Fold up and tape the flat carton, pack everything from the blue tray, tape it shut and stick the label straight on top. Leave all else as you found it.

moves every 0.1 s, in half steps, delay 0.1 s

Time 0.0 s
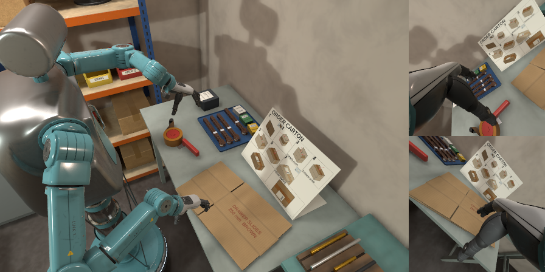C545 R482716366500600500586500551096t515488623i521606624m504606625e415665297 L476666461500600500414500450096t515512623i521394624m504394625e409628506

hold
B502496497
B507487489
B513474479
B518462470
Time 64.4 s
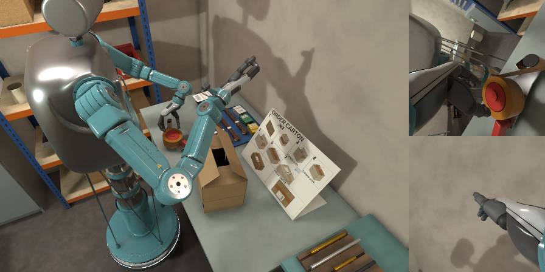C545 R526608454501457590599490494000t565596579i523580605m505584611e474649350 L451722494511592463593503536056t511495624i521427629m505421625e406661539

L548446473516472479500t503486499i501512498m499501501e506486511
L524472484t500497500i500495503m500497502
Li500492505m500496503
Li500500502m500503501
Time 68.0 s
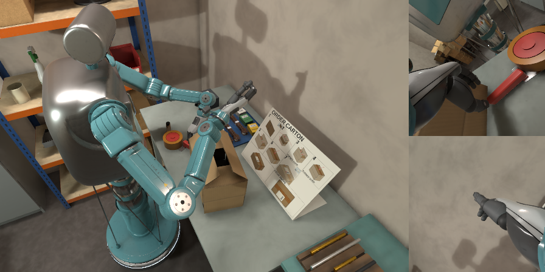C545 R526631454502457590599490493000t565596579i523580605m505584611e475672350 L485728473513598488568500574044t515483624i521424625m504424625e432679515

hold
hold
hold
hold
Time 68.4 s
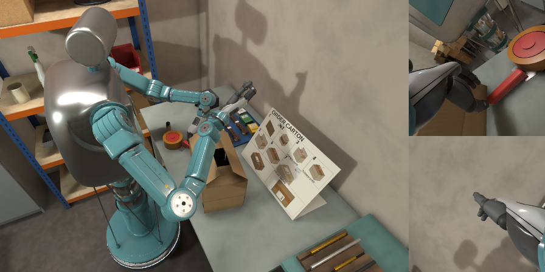C545 R526631454501457590599490494000t565596579i523580605m505584611e475672350 L485729473513598489567500574044t515483624i521424625m504424625e432680515

L501530497500498500500e503496501
L504556494e508492499
L505562496498498501500e511490494
L505550496498498501500e512490491
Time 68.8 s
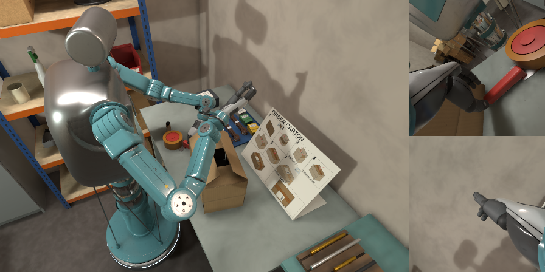C545 R526631454501457590599490494000t565596579i523580605m505584611e475672350 L485734472513599489567500574044t515483624i521424625m504424625e433679515

L504544499e511490489
L504538499e510490488
L504524499
hold
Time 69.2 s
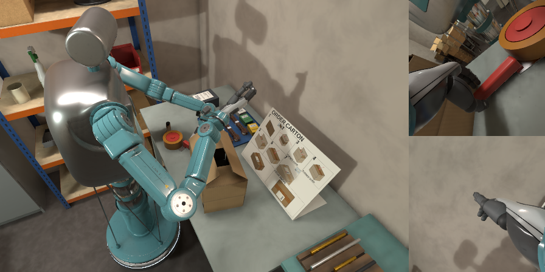C545 R526631454502457590599490494000t565596579i523580605m505584611e475672350 L486744472512599488566501575044t515483624i521424625m504424625e436677513

L500500500
Lt500496500i500502500m500503500
Lt500494500i500505500m500505500
Lt500494500m500505500
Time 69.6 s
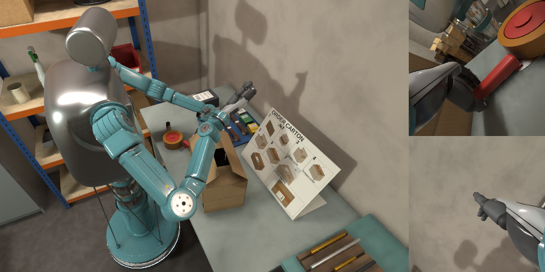C545 R526631454501457590599490494000t565596579i523580605m505584611e475672350 L487745472513598488566501575043t515482624i521424625m504424625e436677512

Lt500495500i500505500m500505500
Lt500496500i500504500m500505500
Lt500496500i500504500m500505500
Lt500496500i500504500m500505500
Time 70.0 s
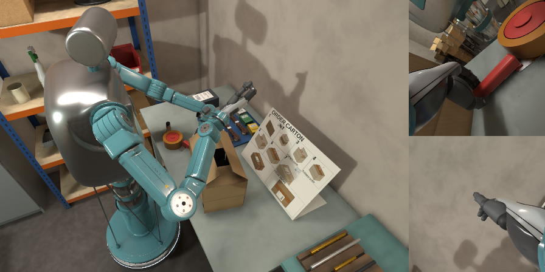C545 R526631454501457590599490494000t565596579i523580605m505584611e475672350 L487745472513598488566501575029t515475624i521430625m504431625e436677512

Lt500496500i500504500m500505500
Lt500496500i500504500m500505500
Lt500496500i500505500m501500500
Lt500501500i500505500
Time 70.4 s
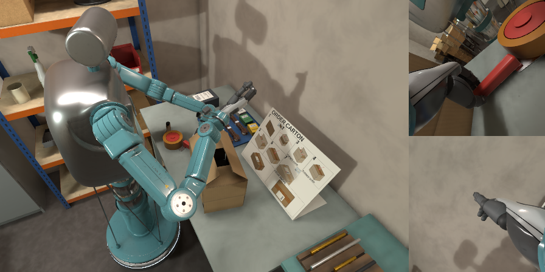C545 R526631454501457590599490494000t565596579i523580605m505584611e475672350 L487745472513598488566501575020t515471625i521435625m504436626e436677512

Lt500498499i500501500m500502499
Lt501484495i499509497m500507498
Lt503469488i499517493m500512496
Lt505461481i499524489m500514494
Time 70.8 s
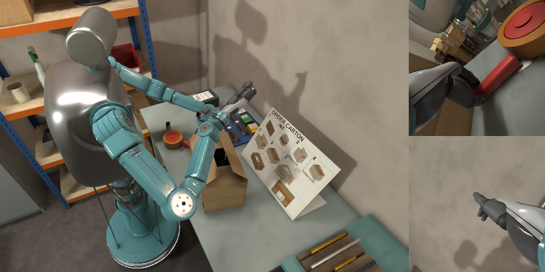C545 R526631454501457590599490494000t565596579i523580605m505584611e475672350 L487745472513598488566501575017t515470624i521438625m504437625e436677512

Lt505462482
Lm501514494
hold
hold
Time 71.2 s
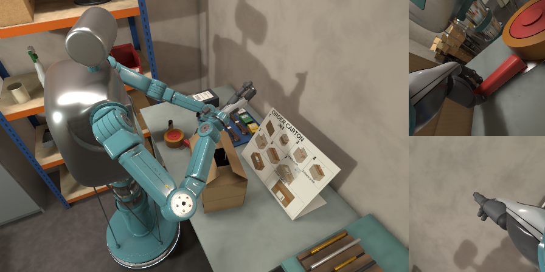C545 R526631454501457590599490494000t565596579i523580605m505584611e475672350 L487745472513598488566501575015t517470624i530441624m504438625e436677512

L501494502
L501486504500500500500e499494515
L500472504499500498500t504461481i489521490e499492530
L496462506e495494536
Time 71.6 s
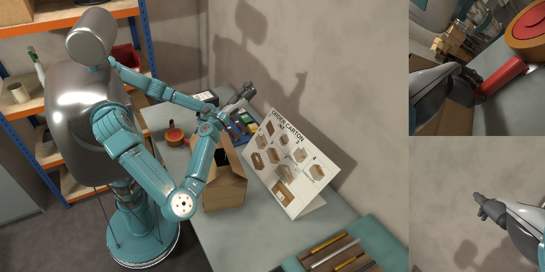C545 R526631454501457590599490494000t565596579i523580605m505584611e475672350 L487743472513598488566500575015t517470624i531441624m505438625e436676514

L494448507497500499500i489522489e491494538
L492436507497500499500e491492540
L489426511497500499500
L488422513497500499500t510463482i498523489m500516492
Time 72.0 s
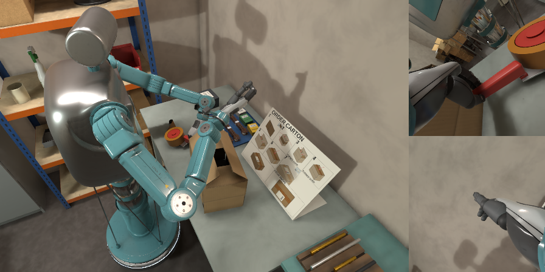C545 R526631454501457590599490494000t565596579i523580605m505584611e475672350 L486732474516598487565499576015t512468624i520439625m505436626e434675522

L487418518495500498500
L487418522
L492418529496494500500i494524488m500515493
L496420536497490499500
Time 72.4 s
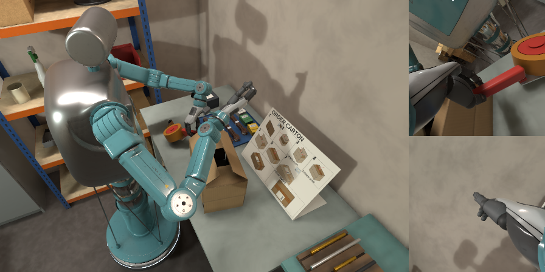C545 R526631454501457590599490494000t565596579i523580605m505584611e475672350 L483715478518597485565500576015t516469624i527439625m505438625e431673531

L496424540497490497500
L491428540497490497500
L489434538497488499500
L486438537497488499500
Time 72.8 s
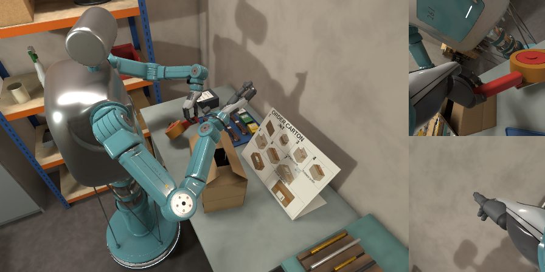C545 R526631454501457590599490494000t565596579i523580605m505584611e475672350 L482699486523596484559499581015t517469624i525439625m504438624e428669540

L484444536497488499500
L479450536497488497500i495526487m501513495
L475456535492488490500e457492544
L472462532487490482500t506462481i496525488
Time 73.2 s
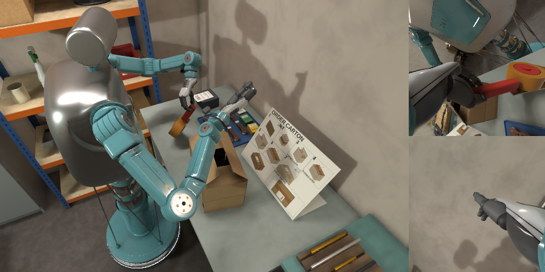C545 R526631454501457590599490494000t565596579i523580605m505584611e475672350 L478688494528595484551500586015t518469624i521438625m504439624e423666548

L466464530484490474500i500524489m501512495
L463464527482490468500
L464466522483490468500t502462481i498525489m500510496
L464472518485490471500
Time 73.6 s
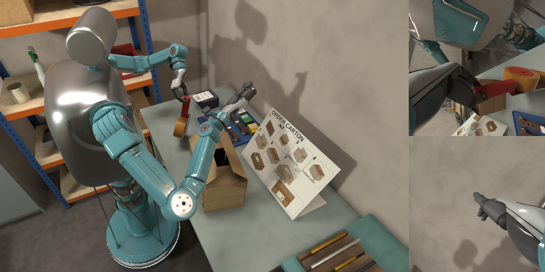C545 R526631454501457590599490494000t565596579i523580605m505584611e475672350 L472680499548584476544500590014t520469624i519438625m505440624e408668558

L466478513486490473500
L468484510488492475500t500462482i496526488
L472490506490494480500i495526487m500513494
L482494505492496486500
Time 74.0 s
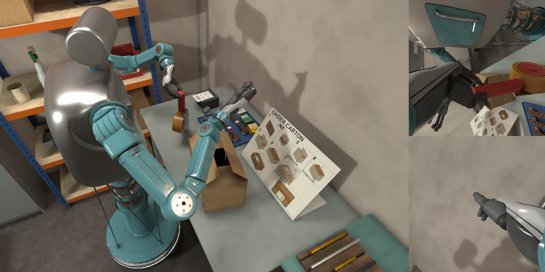C545 R526631454501457590599490494000t565596579i523580605m505584611e475672350 L466676502565571473538500593015t518469624i524438625m505438626e390670562

L490496502497498493500
Li498525488
hold
L500498500i500524489
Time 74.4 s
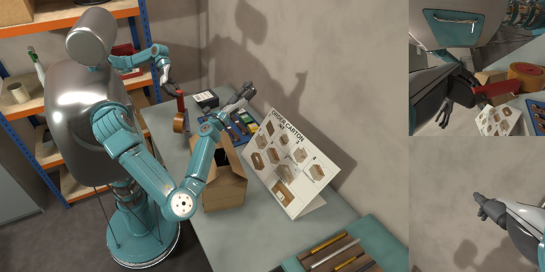C545 R526631454501457590599490494000t565596579i523580605m505584611e475672350 L464675502569567473536500593015t517469624i518438625m504438625e384670563

Li504522491
R500496500 L500494500
R497482499e498484501 L500482500t500463482i503524490e497486499
R497466499e496468500 L498466501i497526488e496470495
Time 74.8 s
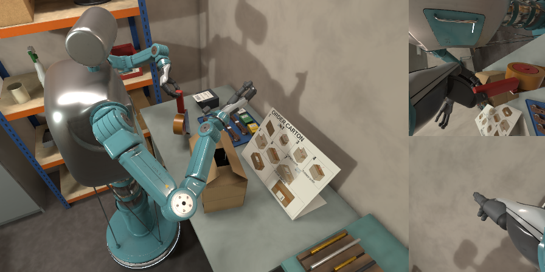C545 R526631454502457590599490494000t565596579i523580605m505584611e475672350 L464675502569567473536500593015t520469624i524438625m505438625e384670563

R497452499e496454501 L497450499e497460493
R497446499e501448502 L497442499m500516493e502456493
R500444500e502448499 L502442499e502456495
R502452499e500452500 L503450501i499524489e500458496
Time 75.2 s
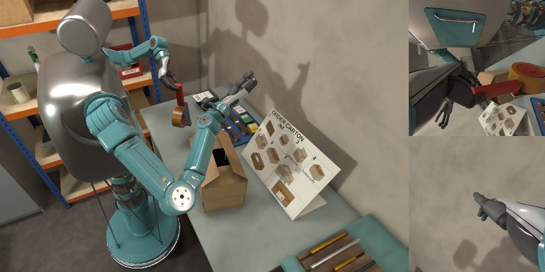C545 R526620454501457590599490494000t565596579i523580605m505584611e475663350 L464664502569567473537500593015t516469624i520438625m504438625e384662562

R500458500e496458501 L500458500e496460495
R500458500e496460501 L498458501e496460495
R500462500e495462504 L498460501e496462495
R502472499e491468504 L500470500e493466492
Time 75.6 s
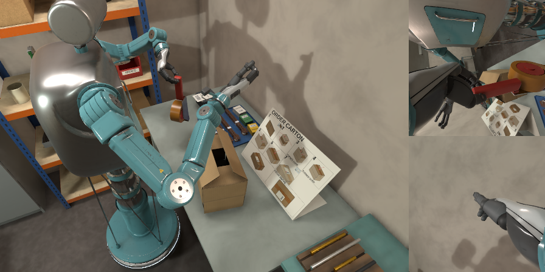C545 R526611454501457590599490494000t565596579i523580605m505584611e475654350 L464655502569567473536500593015t516469624i521438625m504438626e385654561

hold
L500496500
hold
hold
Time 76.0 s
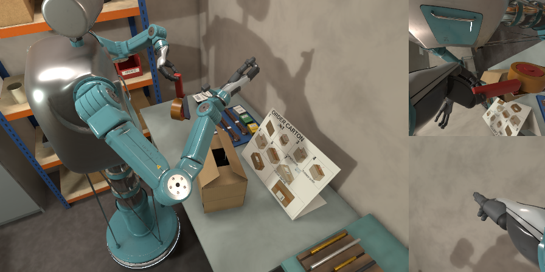C545 R526609454502457590599490494000t565596579i523580605m505584611e473650350 L464653502569567473537500593015t516469624i521438625m504438626e384649560

R500498500
hold
L503490497498498501500
L514478491498494501500
